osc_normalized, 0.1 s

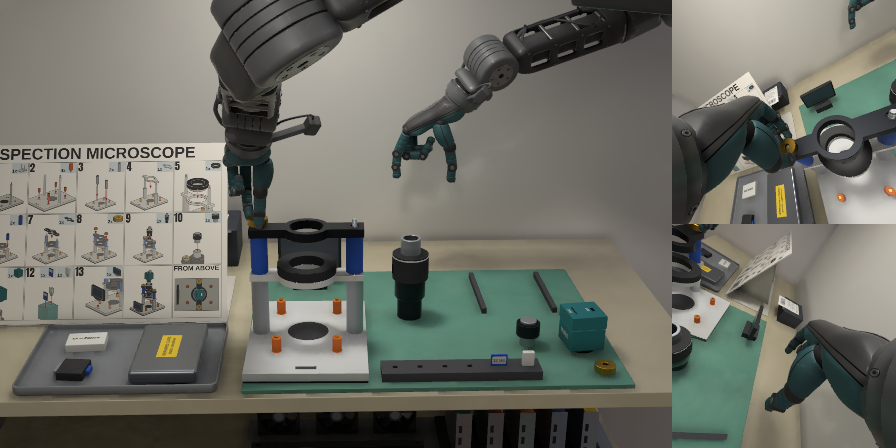R 458 -149 198, 0 0 -100, 91 42 0, 54, tips 15 -1 124, 15 94 125, 6 43 74, -10 41 66. L 501 224 216, 0 0 -100, -79 61 0, 20, tips 16 -29 124, 24 -64 125, 6 -63 125, -10 -41 59. Base. Camera -453 1187 701, 60 -72 -35, -77 -64 -1

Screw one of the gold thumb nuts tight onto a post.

[0.000, 0.000, 0.000, 0.000, 0.000, 0.000, -0.13, 0.000, 0.000, 0.000, 0.000, 0.000, 0.000, 0.000, 0.000, 0.000, 0.000, 0.000, 0.000, 0.002, 0.003, 0.000, 0.006, -0.001, -0.164, 0.89, 0.000, 0.000, 0.000, 0.000, 0.000, 0.000, 0.000, 0.000, 0.000, 0.000, -0.003, -0.007, 0.000, 0.000, 0.000]
